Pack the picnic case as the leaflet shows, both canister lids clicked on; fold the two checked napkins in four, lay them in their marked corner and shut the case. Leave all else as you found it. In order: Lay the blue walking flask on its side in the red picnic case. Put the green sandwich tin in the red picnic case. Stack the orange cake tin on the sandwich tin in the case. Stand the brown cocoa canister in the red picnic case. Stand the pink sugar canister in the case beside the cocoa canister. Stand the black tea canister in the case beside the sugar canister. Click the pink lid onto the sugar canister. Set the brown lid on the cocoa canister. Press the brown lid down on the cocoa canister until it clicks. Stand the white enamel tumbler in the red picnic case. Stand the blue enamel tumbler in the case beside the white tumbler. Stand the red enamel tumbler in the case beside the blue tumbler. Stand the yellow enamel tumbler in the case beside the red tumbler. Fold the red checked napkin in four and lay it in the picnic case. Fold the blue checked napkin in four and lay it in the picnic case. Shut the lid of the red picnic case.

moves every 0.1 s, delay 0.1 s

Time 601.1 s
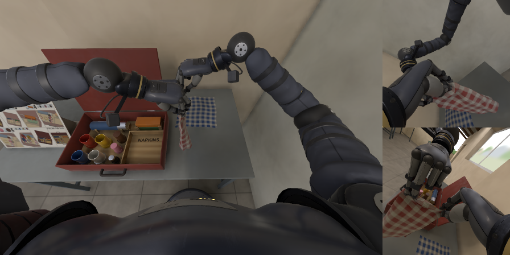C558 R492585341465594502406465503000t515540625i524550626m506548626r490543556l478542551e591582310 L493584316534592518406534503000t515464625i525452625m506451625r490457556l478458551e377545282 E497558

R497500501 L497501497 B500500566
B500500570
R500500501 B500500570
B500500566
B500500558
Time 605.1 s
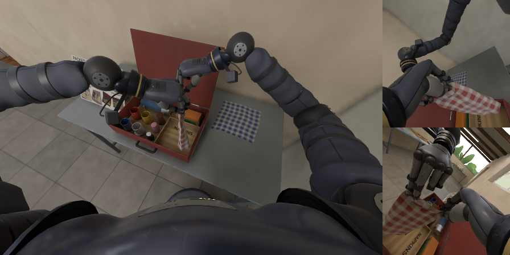C558 R491585342466594503406466505000t515540625i524549625m506549626r490543556l478542551e593582308 L491584318534593517406533505000t514464625i525452625m506451625r490457556l478458551e379547285 E497558

R493500506499503499500 L490502510500503502500
R492500506499504498500 L489504510500504502500
R492500507500505498500 L489506509500505502500
R492501507500505498500 L489509509500505502500
R492503508499505498500 L489511510500505502500
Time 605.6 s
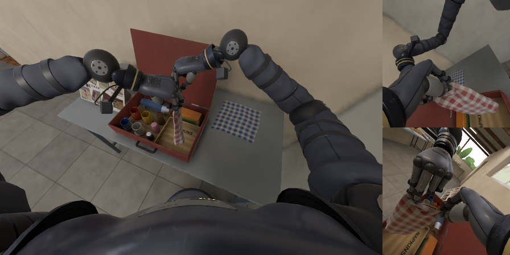C558 R488585345469595505406469512000t515540625i524549625m506549626r490543556l478542551e590580310 L486587323532593515405531511000t514464625i525452625m506451625r490457556l478458551e378550284 E497558

R491506509499505498500 L488512510500505502500
R490508509500505498500 L487513510500505503500
R490510508500506498500 L486513510500505503500
R491511508500506498500 L486514510500505503500
R491513508499506497500 L487515509500506503500e503504503
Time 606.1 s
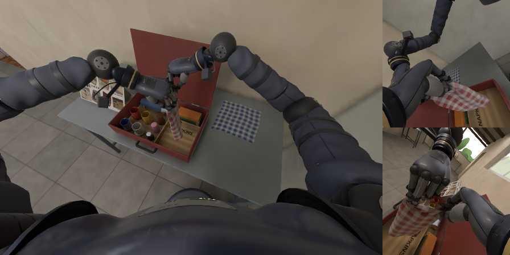C558 R482590350474596506407473523000t515540625i524549625m506549626r490543556l478542551e585580313 L478594329529595512406526521000t514464625i525452625m506451625r490457556l478458551e379555285 E497558

R491514508499506497500 L487515509499506502500e503504503
R490514508500505498500 L486515509499505502500
R490515508500505498500 L486515509500505503500
R491514508500505498500 L486514509500505503500
R491514507500505498500 L487515508500505502500
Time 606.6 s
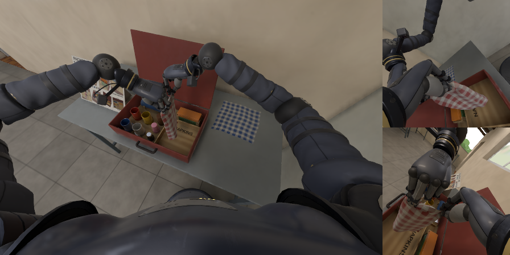C558 R478598354478597507408477532000t515540625i524550626m506549626r490543556l478542551e580582314 L472602333526596509407522530000t514464625i525452625m506451625r490457556l478458551e380558286 E497558

R491514506499505498500 L488514507500505502500
R491513505499505498500 L488513506500505503500
R492512504500505499500 L488512506500504502500
R492511503500504499500 L489511505500504502500
R493510503500503498500 L490509504500503502500
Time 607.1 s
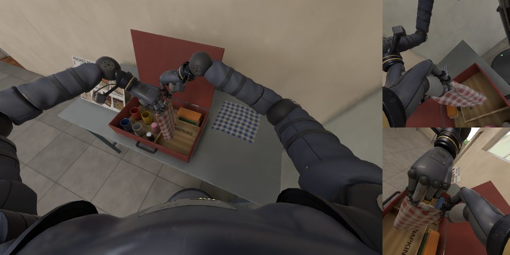C558 R473606357483598508411481541000t515540625i524550626m506549626r490543556l478542551e574584315 L464610337523597507410519538000t514464625i525452625m506451625r490457556l478458551e382562287 E497558

R494508502500503499500 L492508503500503502500
R497504501 L495505501
hold
hold
hold
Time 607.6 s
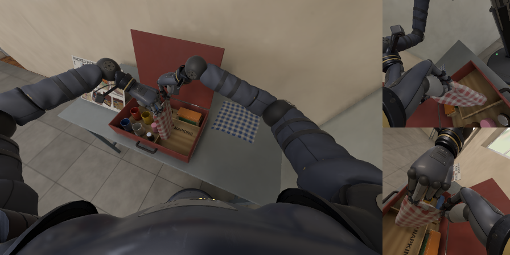C558 R471608358484598509412482543000t515540625i525550626m506549626r490543556l478542551e572585315 L462612338522597506410518541000t514464625i525452625m506451625r490457556l478458551e382562288 E497558

L500500500
hold
hold
hold
hold
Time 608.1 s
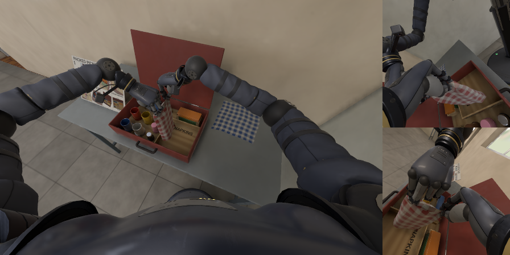C558 R471608358484598509412482543000t515540625i525550626m506549626r490543556l478542551e572585315 L462612338522597506410517541000t514464625i525452625m506451625r490457556l478458551e382562288 E497558

hold
hold
hold
hold
hold
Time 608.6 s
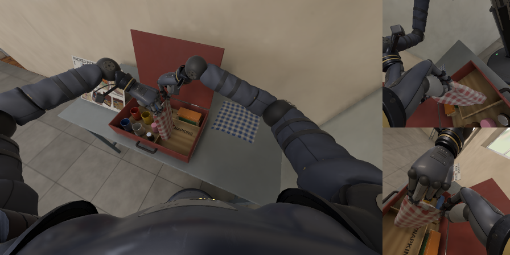C558 R471608358484598509412482543000t515540625i525550626m506549626r490543556l478542551e572585315 L462612338522597506410517541000t514464625i525452625m506451625r490457556l478458551e382562288 E497558

hold
hold
R501504500500500499500 L501504499
R501508500 L502508499
R502511499499500499500 L503511499500500501500e501499502
R504511498 L503512498e501499502
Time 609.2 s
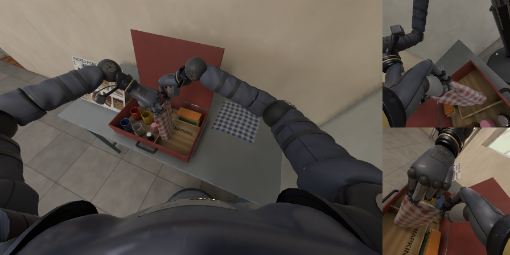C558 R471610358485598509412482543000t515540625i525550626m506549626r490543556l478542551e572586314 L463614338522597506410517541000t514464625i525452625m506451625r490457556l478458551e383563288 E497558

R507511498 L506511497501500501500e502503502
R508510497500500499500 L508511496501500501500
R510511495 L511512495
R512511494499500499500 L512512494500500501500
R513512495499500498500 L513512494500500502500
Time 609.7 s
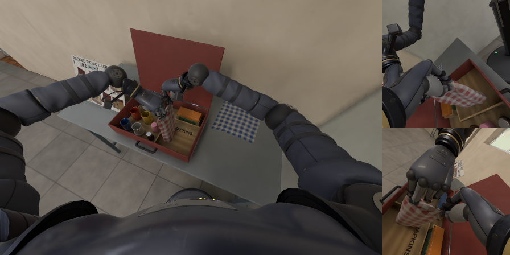C558 R475615357486599508411484544000t515540625i525550626m506549626r490543556l478542551e575588312 L466619337520598507410516541000t514464625i525452625m506451625r490457556l478458551e384564289 E497558

R513512495 L514513494501500502500
R514514495499500499500 L514514494501499501500
R513514494499500499500 L513514494501499501500
R513514494499500498500 L513514494
R513515494e512502494 L513515493500500502500
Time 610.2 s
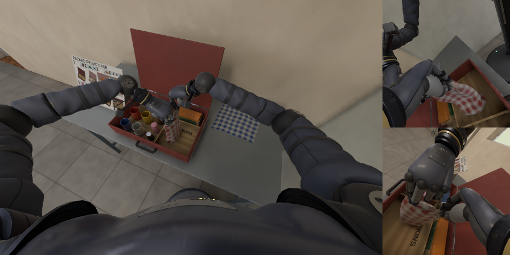C558 R482622354488599507411487544000t515540625i525550626m506549626r490543556l478542551e581591309 L473626334517598509409513540000t514464625i525452625m506451625r490457556l478458551e387567291 E497558

R513515495499500499500 L513516493
R513515495499500499500 L514516494501500501500
R513516495499500498500 L513516494501500501500e508503506
R513515494 L513515494501500502500
R513514494499500499500 L512515494
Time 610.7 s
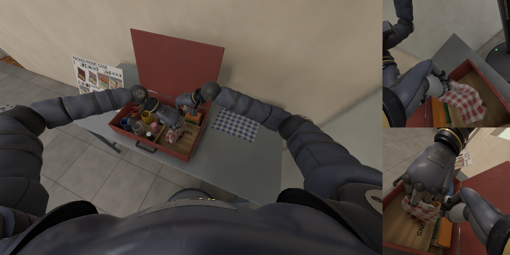C558 R489631351491599505411490544000t515541625i525550626m506549626r490543556l478542551e587593305 L480635330515598509409510540000t514464625i525452625m506451625r490457556l478458551e391570294 E497558

R513515494499500499500 L513515494500500501500
R513514495499500498500 L513515494501500501500
R512514496 L513514495501499502500
R511513496 L512513494
R511512495500500499500 L511512494500500501500
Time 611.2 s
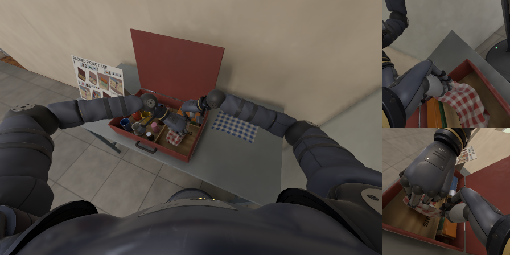C558 R497640347494600504411493544000t515541625i525550626m506549626r490543556l478542551e594596300 L488644328512599511408506540000t514464625i525452625m506451625r490457556l478458551e397573298 E497558

R511511495 L510511495
R510510496499500499500 L510511496501500501500
R509509496 L509510496
R508509497499499499500 L508509496500500501500
R507508497 L507508496500500501500e507500505
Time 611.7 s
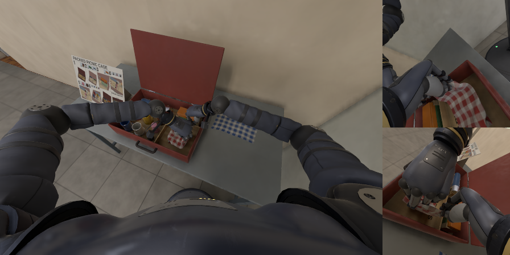C558 R502646345495600503411494544000t515541625i525550626m506549626r490543556l478542551e597597297 L493650325510599512408505540000t514464625i525452625m506451625r490457556l478458551e401576300 E497558

R506506498500500499500 L506507497
R504503498 L504504498
hold
hold
hold
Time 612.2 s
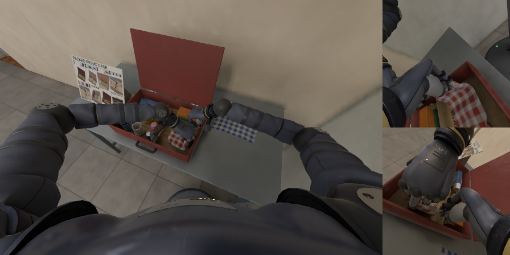C558 R504648344496600503410495544000t515541625i525550626m506549626r490543556l478542551e598597296 L495652324510599512408504540000t514464625i525452625m506451625r490457556l478458551e403576301 E497558

R496501503 L496501502
R493502505 L493502503
R490503506 L491504504
R489505506 L490505504
R488507506 L489506505
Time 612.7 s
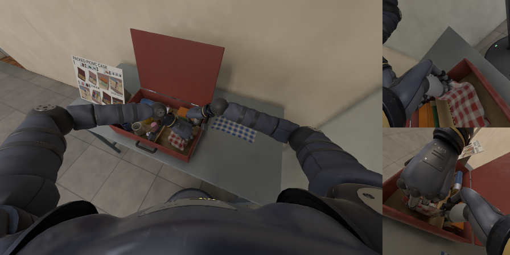C558 R500649346496600503410496544000t515541625i525550626m506549626r490543556l478542551e594598298 L492653326510599512408504540000t514464625i525452625m506451625r490457556l478458551e401577300 E497558

R488509507 L488508505500500501500
R487511506500500499500 L488510505
R487513506 L488511504
R486514506 L488512504
R485515506499500500500 L488513505501500501500
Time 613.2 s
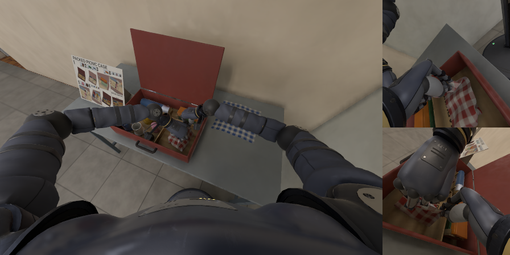C558 R493656350497600502410497544000t515541625i525550626m506549626r490543556l478542551e586601300 L486658328509599512408504540000t514464625i525452625m506451625r490457556l478458551e399580297 E497558

R485515506 L487514505
R486515507500500499500 L487513505
R486514507 L487512506500499501500
R485513507 L487512505e499502498
R486513506 L487511505
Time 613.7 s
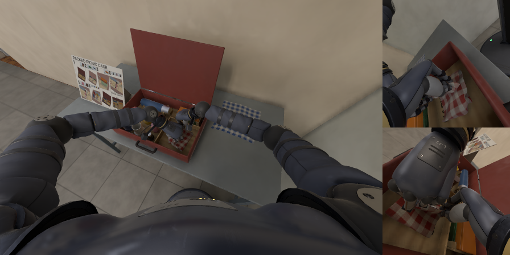C558 R486663353498600502410498544000t515541625i525550626m506549626r490543556l478542551e577603302 L479665331507599512408502539000t514464625i525452625m506451625r490457556l478458551e398583295 E497558

R486512506500500500500 L488510505
R487512506500500499500 L489510505500500501500
R487510505 L489510505
R488509505 L490509504
R489508504500500500500 L491507503
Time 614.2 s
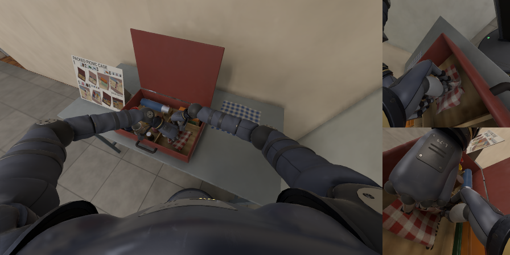C558 R478670356499600501410499544000t515541625i525550626m506549626r490543556l478542551e565605303 L472671334507599513408501539000t514464625i525452625m506451625r490457556l478458551e398585294 E497558

R491507504 L492506503501500501500
R493506503 L493505503
R496504502 L496503502
hold
hold
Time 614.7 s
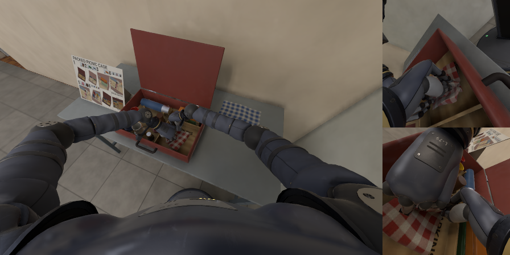C558 R475673358499600501410499544000t515541625i525550626m506549626r490543556l478542551e560605303 L469673335506599513408500539000t514464625i525452625m506451625r490457556l478458551e398586293 E497558

hold
R500501500t504532484i495485493m498485490r500500501 L499501500t505466483i494514493m499514491r500501501l500500501
R499502500t501514493i498500499m500499495r500499502l501499503 L498502501t502483493i498501499m500500497r500502503l501502502
R498502501t500492499i501513500m500515499r500498505l501497505 L498503501t501504499i499486501m501485500r500501505l500501504
R499502501t499483500i503516499m500519500r500498508l500498504 L498502500t501517501i499482501m501482502r500501505l500501505
R499501501t498479501i501516498m499519500 L498502500t501520502i499483499m501479502l500501504
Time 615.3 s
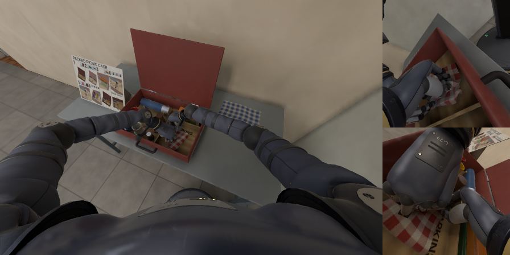C558 R475674358499600501410499544011t516535624i524561626m506561625r490541561l479539555e559606303 L469674336506599513408500539010t515465624i524440626m506440624r490458561l478460555e398587293 E497558

R499501500t499488500i500509499m500509500r500499505l500500502 L498501501t500512501i499489499r500500502l500500502
R498500500t500496500i500502500m500502500r500500502 L498500501t500503500i499496499m500491500r500500502l500500502
Rt500501500 L498500501r500500502
R499499500l500500502 L498499501m499498501r500500502
R499498500 L499498500i500501500r500500502l501500501
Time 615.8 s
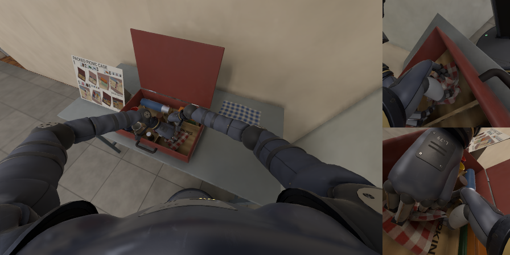C558 R474674358499600501410499544030t515524624i524570625m506570625r490540566l478539558e559606303 L467674336506599513408500539033t515476624i523429625m506427625r490459564l478460558e398587292 E497558

R499495500 L499495500t500494499i500502500m500501500r500501502l501501501
R499493500l501500501 L499493500t501487497i500505499m500505498r500501499l501500499
R500491500 L499491500t501481495i499508498m500508497r500500497l501500497
R500488500e505493505 L500488500t500505501i500499500m500502500r500500501l500500501
R501484500e507492506 L501484500m501499502r500500502l500500502
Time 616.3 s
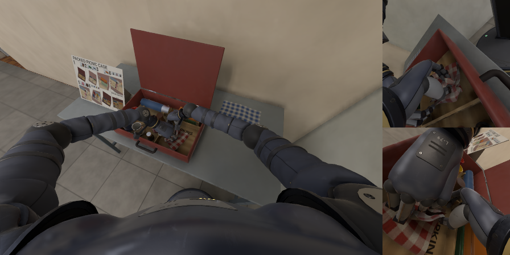C558 R473670358499600501410499544030t515525624i524569625m506570625r490540566l479539559e560604305 L467670336506599513408500539014t516463621i523435624m506433623r490459564l479461557e396585292 E497558

R502480500 L502480499t499513503i501494502l500500502e494487502
R502477499 L503477499e493485502
R502474499 L503474499m500500501e493485502
R503473499 L504473498e493485501
R502473499 L505473498i500501500m500501500e494486501
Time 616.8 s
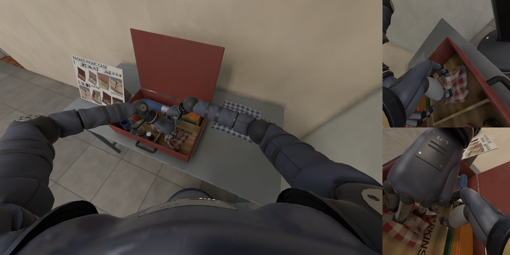C558 R474657358499600501410499544030t515525624i524569625m506570625r490541566l479539559e565600307 L469657336506599514408500539031t515475624i524429626m507430626r490459566l479461559e392577293 E497558

R502483499 L503483498i500502499m500500499e497492501
Lm500500499e499497500
hold
hold
hold
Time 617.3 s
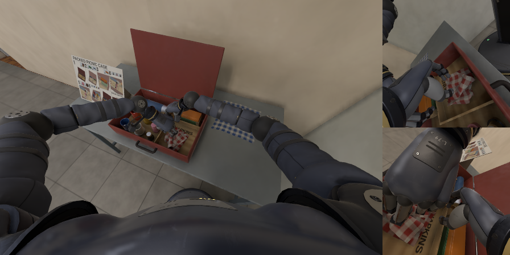C558 R475653358499600501410499544030t515525624i524569625m506570625r490541566l479539559e566598308 L469653335506599513408500539030t515476624i524431625m507431625r490459566l479461559e391575293 E497558

hold
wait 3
R500494500t500494500i500506500m500505500 L501500499499500500500t500505500i500495500m500495500
R502488501499500500500t500486500i500514500m500514500 L501500498498500501500t500507500i500493500m500493500
R507484500498502502500t500486500i500514500m500514500 L502500497498500501500
R513483498496503503500 L502501496498500501500
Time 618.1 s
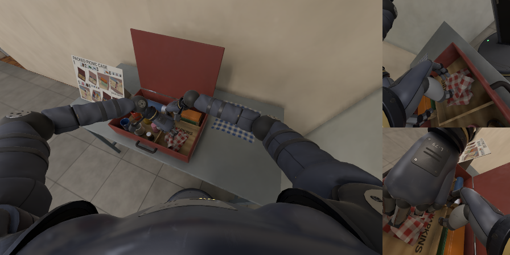C558 R476650358499600500410499544048t515516624i524579625m506579626r490541566l479539559e568597309 L470653335505599512408500539040t515481624i524426625m507425625r490459566l479461559e392575294 E497558

R518482497494504505500i500503500 L502504495497500501500
R521479496492505506500 L502507495497500501500
R523479495491506507500 L502509496497500502500
R524478495491507508500 L503509495497500502500
R527478494490507508500 L503510495497500501500
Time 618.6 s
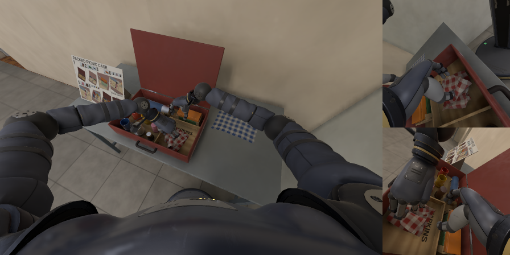C558 R486639356488599488415496553060t515509624i524584625m506585625r490541566l479539559e581596306 L471657332503600506408500539044t515482624i524424625m507424625r490459566l479461559e394577295 E497558

R528478494490507508500 L502511496497500501500
R529480494489507509500 L502511496497500501500
R529481493489507509500 L502511496497500501500
R529482493489507509500 L501512497498500501500
R529484493489507509500 L500512498499500501500
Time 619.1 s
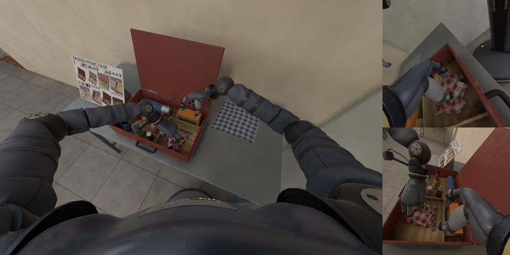C558 R500627352470591473424494565060t515509624i524584625m506585625r490541566l479539559e596595299 L472663330501600501408501539044t515482624i524424625m507424625r490459566l479461559e397581296 E497558

R529488493489507509500 L500512499
R528492493489507508500 L501511500
R527496493490507508500 L500511500e504503501
R526500493491507508500 L500510500
R524502493491506507500 L500510500
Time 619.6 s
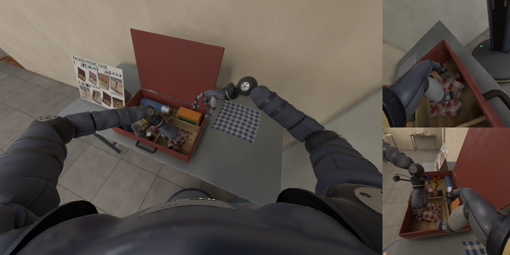C558 R515622347451579462435496576060t515509624i524584625m506585625r490541566l479539559e609595288 L472669329500600500408500539044t515482624i524424625m507424625r490459566l479461559e400583296 E497558

R521501494492505507500e515498484 L500509500
R519501495493505506500 L500508500
R516501496494504505500 L500507500
R509501498496502503500
hold
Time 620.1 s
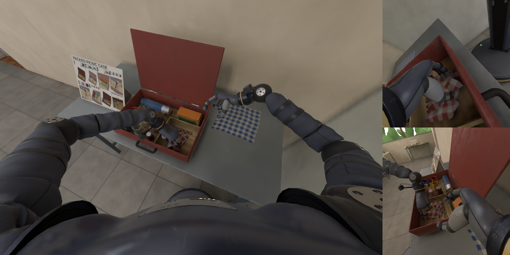C558 R525622345440567457442500581060t515509624i524584625m506585625r490541566l479539559e614594281 L472673329500600500408500539044t515482624i524424625m507424625r490459566l479461559e401586296 E497558

R500500500 L499500500
hold
hold
hold
L500501499t500494500i500505500m500505500
hold
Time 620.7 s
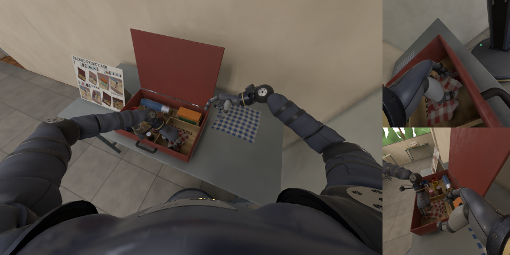C558 R525622345439567457442500581060t515509624i524584625m506585625r490541566l479539559e614594281 L472674329500600500408500539043t515482624i524424625m507424625r490459566l479461559e401586296 E497558

L499502499t500494500m500505500
L499502499t500495500i500504500m500505500
L500502499t500496500i500504500m500505500
L500502500t500496500i500504500m500505500
Lt500496500i500504500m500505500
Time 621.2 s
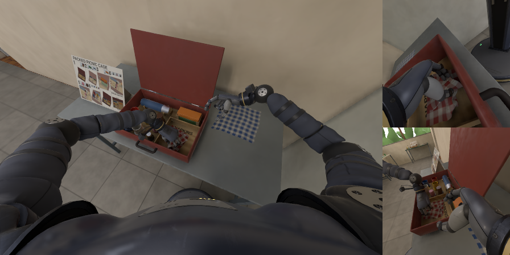C558 R525622345439567457442500581060t515509624i524584625m506585625r490541566l479539559e614594281 L472675329500600500408500539027t515474625i524432625m507433625r490459566l479461559e401587296 E497558

Lt500495500i500504500m500505500
L500500499t500495500i500504500m500505500
Lt500496500i500505500m500505500
Lt500495500i500505500m500505500
Lt500495500i499505500m500505500
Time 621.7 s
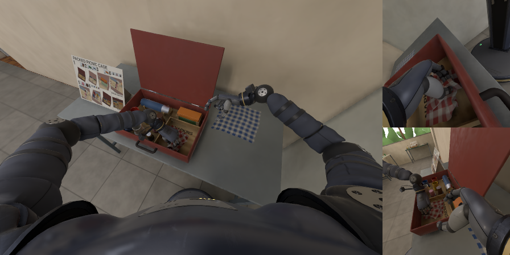C558 R525622345439567457442500581060t515509624i524584625m506585625r490541566l479539559e614594281 L471675329500600500408500539014t515467625i524438625m507440625r490459566l479461559e401587295 E497558

Lt500495500i499505500m500505500
Lt500494500i500506500m500506500
Lt500494500i500506500m500506500
Lt500492499i500507499m500506499
Lt500493499i499508499m500507499
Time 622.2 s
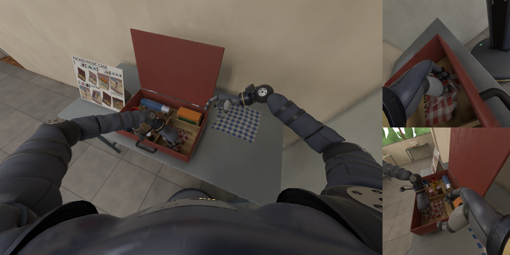C558 R525622345439567457442500581060t515509624i524584625m506585625r490541566l479539559e614594281 L471675329500600500408500539004t515464626i525443627m507447626r490459566l479461559e401587295 E497558

Lt500495498
Lt501485495i498508497m499506497r500500499
Lt502474491i497511495m498510494r500500497l500500497
Lt503468488i496513494m498512493l501500497
Lr500500497
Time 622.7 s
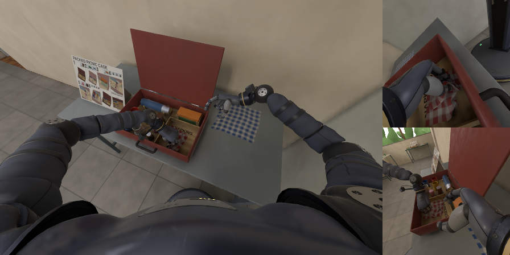C558 R525622345439567457442500581060t515509624i524584625m506585625r490541566l479539559e614594281 L471675329500600500408500539000t515463626i524449625m507450626r490459565l479461559e401587295 E497558

Lr500500497l501499498
Ll500500498
Lr500500497l500500498
Ll500500498
L500497500r500499497l500499498
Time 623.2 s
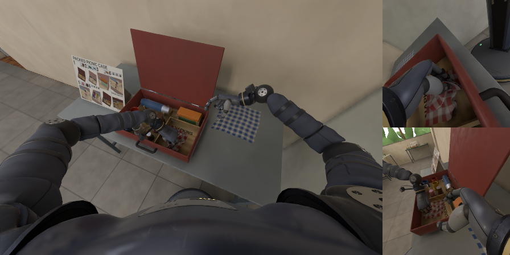C558 R525622345439567457442500581060t515509624i524584625m506585625r490541566l479539559e614594281 L471675329500600500408500539000t515460625i524447626m504451626r490459560l479460554e401587295 E497558

L501491501l500499498
L501486502r500499498l500499498
L501482501
L502480501r499499499l500499499
L502478502r499499499e495486503
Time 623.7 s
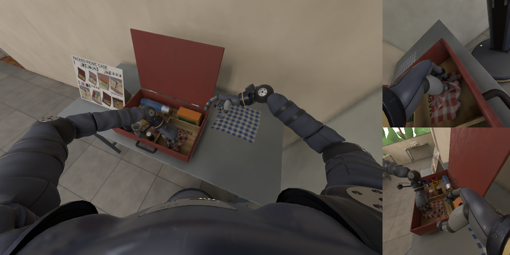C558 R525622345439567457442500581060t515509624i524584625m506585625r490541566l479539559e614594281 L472667329500600500408500539000t515460625i524447626m504451626r490458557l478459551e399583296 E497558

L502476503499500499500e495485503
L502474502r500499499
L503473502499500498500
L503471503
L503470502499500498500
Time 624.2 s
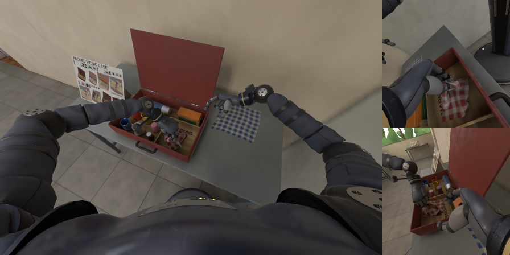C558 R525623345439567457442500581060t515509624i524584625m506585625r490541566l479539559e614594281 L473655331502600499408502539000t515460625i524447626m504451626r490457556l478458551e397577297 E497558

L504469503499500498500e496486502
L504469503498500498500e497485503
L505468503498500498500e497486502
L505468503499500497500e497488501
L505468503499500497500e497487501
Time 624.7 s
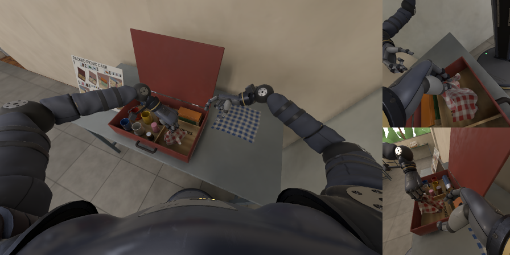C558 R525622345439567457442500581060t515509624i524584625m506585625r490541566l479539559e614594281 L476636332507600497408507539000t515460625i524447626m504451626r490457556l478458551e394569298 E497558

L505468503499500498500
L505468503499500498500
L504469502499500498500
L504469501499500498500
L503471501499500498500
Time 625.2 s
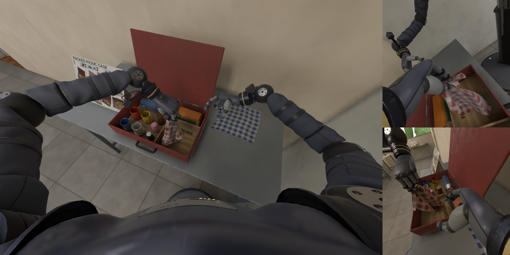C558 R525622345439567457442500581060t515509624i524584625m506585625r490541566l479539559e614594281 L478619334511599496408512539000t515460625i524447626m504451626r490457556l478458551e393562298 E497558

L503472502499500498500e499487501
L503474501499500498500
L503475501499500498500
L502477500499500498500
L502478500
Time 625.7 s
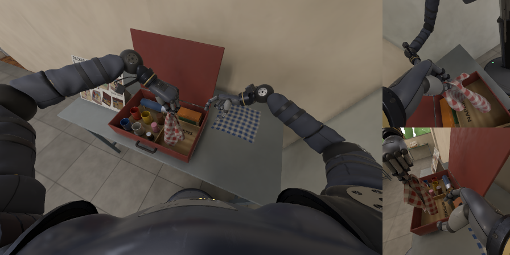C558 R525622345439567457442500581060t515509624i524584625m506585625r490541566l479539559e614594281 L480604334515599494409516538000t515460625i524447626m504451626r490457556l478458551e393557299 E497558

L502481500499500499500
L502483501
L501488501499500499500
L501494500e501495501
hold
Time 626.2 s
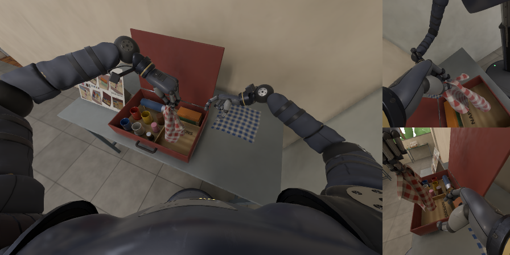C558 R525622345439567457442500581060t515509624i524584625m506585625r490541566l479539559e614594281 L481597334516598493409518538000t515460625i524447626m504451626r490457556l478458551e393555299 E497558

hold
hold
hold
hold
hold
